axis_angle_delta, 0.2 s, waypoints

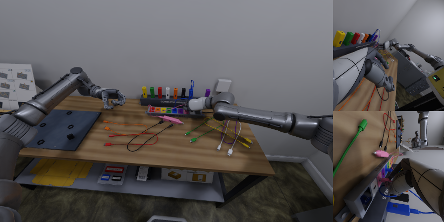R 725 -90 61, 73 21 -65, -25 97 4, 0, tips 19 51 129, 15 76 136, 7 49 68, -11 47 60. L 563 277 180, -79 -55 -26, -57 82 0, 15, tips 16 -29 122, 18 -73 123, 7 -47 80, -11 -43 71. Base. Head 4 42. Camera 138 7 557, 74 5 -67, 7 -100 0

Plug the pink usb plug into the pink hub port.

right position: 0.1 0.0 -0.5; rotation: -0.21 0.20 0.96 2.6; thumb: 0.4 3.4 -2.4; index: 1.3 -6.0 -3.4; middle: 0.0 -0.1 0.0; ring: 0.0 0.0 0.0
left position: 0.1 0.0 0.0; gripper: 1.5; thumb: 0.0 0.0 0.0; index: 0.0 0.0 0.0; middle: 0.0 0.0 -0.1; ring: 0.0 0.0 -0.1
base: 0.0 0.0 0.0
head: -0.1 0.0
